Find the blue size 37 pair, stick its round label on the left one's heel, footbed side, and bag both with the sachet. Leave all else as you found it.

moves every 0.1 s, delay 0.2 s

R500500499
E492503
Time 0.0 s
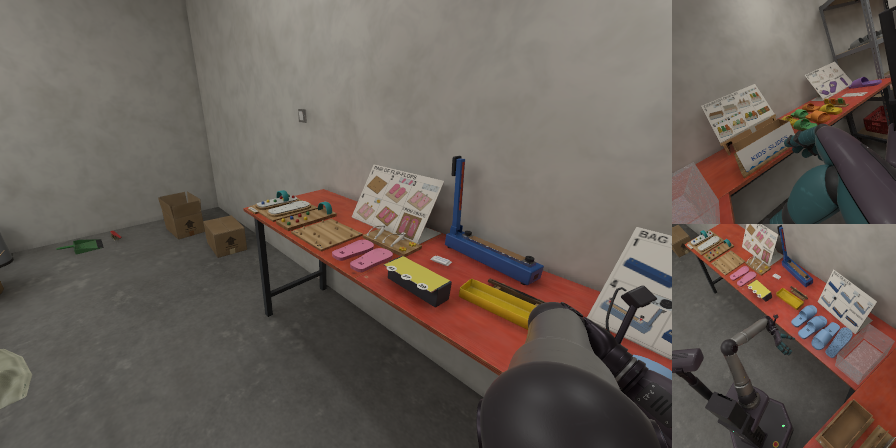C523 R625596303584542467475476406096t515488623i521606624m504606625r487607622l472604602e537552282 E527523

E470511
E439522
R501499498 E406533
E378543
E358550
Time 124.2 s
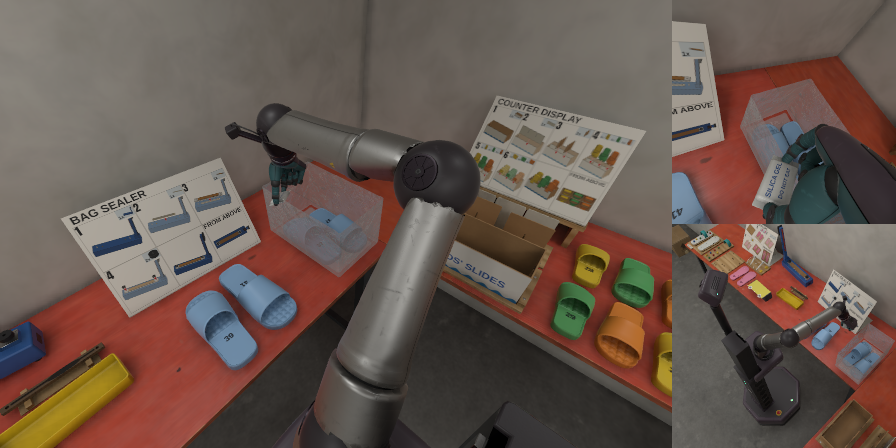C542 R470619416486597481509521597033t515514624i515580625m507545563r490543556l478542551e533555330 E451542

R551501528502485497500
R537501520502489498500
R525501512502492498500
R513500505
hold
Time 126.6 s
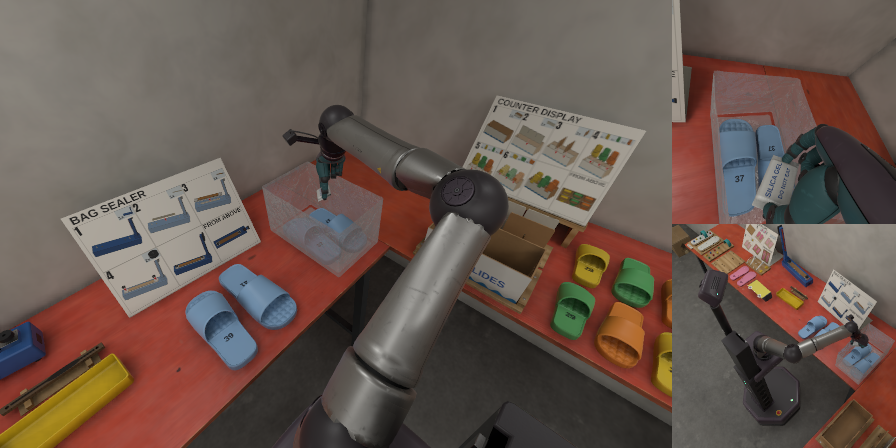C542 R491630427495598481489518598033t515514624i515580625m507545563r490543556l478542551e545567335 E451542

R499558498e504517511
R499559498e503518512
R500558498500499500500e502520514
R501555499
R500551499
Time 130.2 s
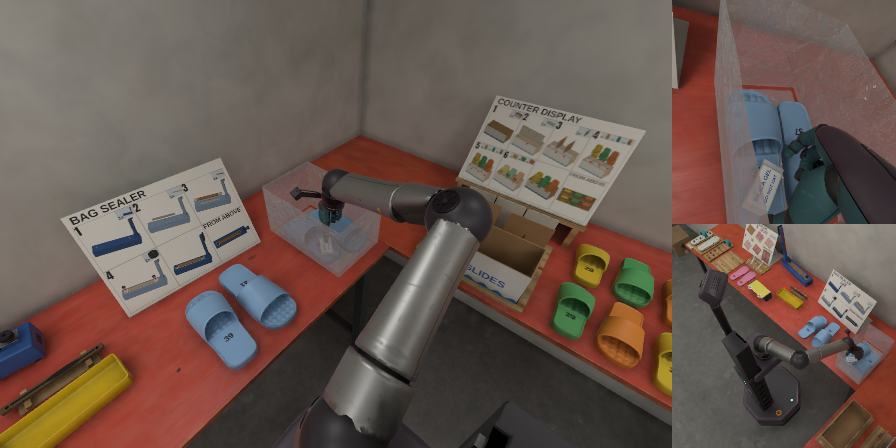C542 R491660427495598481488518598049t514503624i515591625m506543574r490540566l479539559e547577341 E451542

R500425497
R500424493e494474482
R501427484e495471476
R501433475
R502445468
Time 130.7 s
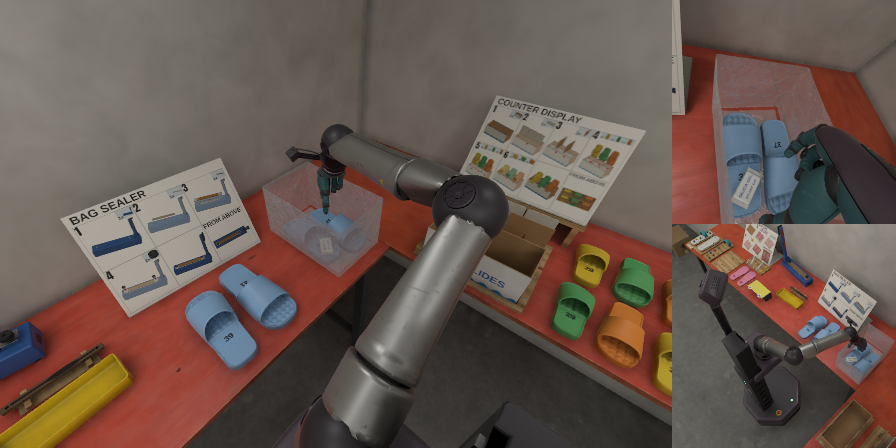C542 R491630426495598481488518598049t514503624i515591625m506543574r490540566l479539559e546566333 E451542

R502458467
R502472472
R501482480
R500490489
hold
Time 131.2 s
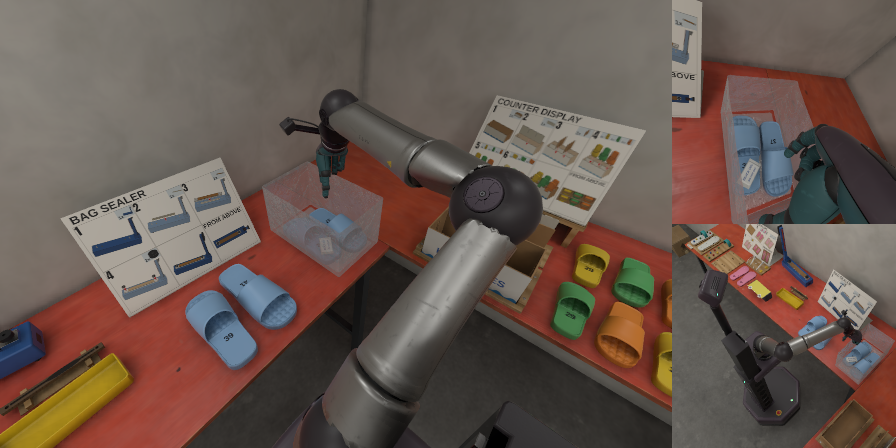C542 R492613415495598481488518598049t514503624i515591625m506543574r490540566l479539559e547557322 E451542

hold
hold
hold
R500500498
hold
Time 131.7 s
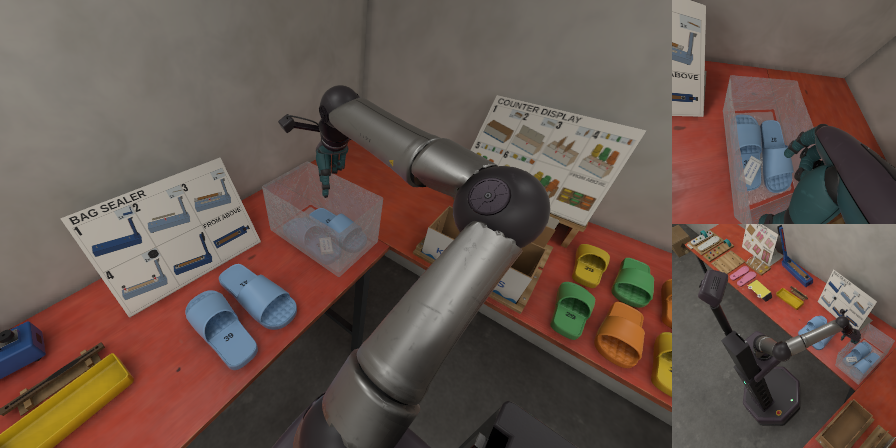C542 R492612414495598481488518598049t514503624i515591626m506543574r490540566l479539559e547556321 E451542

hold
R500499499
hold
hold
hold
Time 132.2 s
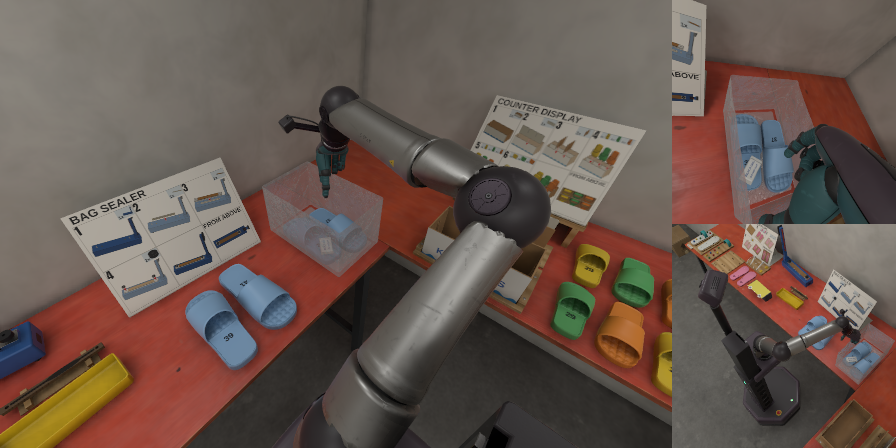C542 R492612413495598481488518598049t514503624i515591626m506543574r490540566l479539559e547556321 E451542

done
